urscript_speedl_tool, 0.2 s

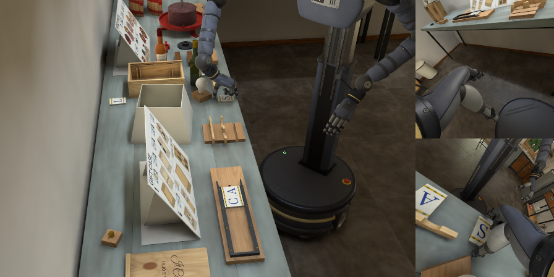R 86 1163 1843, 1 100 0, 100 -1 7, 63, tips 15 -6 124, 15 100 125, 6 44 74, -10 40 66, -22 39 59. L 546 1188 1654, -27 95 17, 54 1 84, 96, tips 15 12 123, 21 -106 124, 4 -106 125, -12 -107 122, -28 -104 102. Base. Camera 1960, 0 61 79, 100 0 0

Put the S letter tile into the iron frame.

speedl(in_tool([0.001, 0.000, 0.024, 0.00, 0.00, 0.00]), a=5) # right
rq_move(113) # right
set_thumb([-0.001, 0.045, 0.000]) # right
set_index([-0.004, -0.046, 0.000]) # right
set_middle([0.000, 0.000, 0.000]) # right
set_ring([0.000, 0.000, 0.000]) # right
set_little([0.000, 0.000, 0.000]) # right
speedl(in_tool([0.000, 0.000, 0.000, 0.00, 0.00, 0.00]), a=5) # left
rq_move(0) # left
set_thumb([0.000, 0.000, 0.000]) # left
set_index([0.000, 0.000, 0.000]) # left
set_middle([0.000, 0.000, 0.000]) # left
set_ring([0.000, 0.000, 0.000]) # left
set_little([0.000, 0.000, 0.000]) # left
set_base([0.000, 0.000, 0.00])
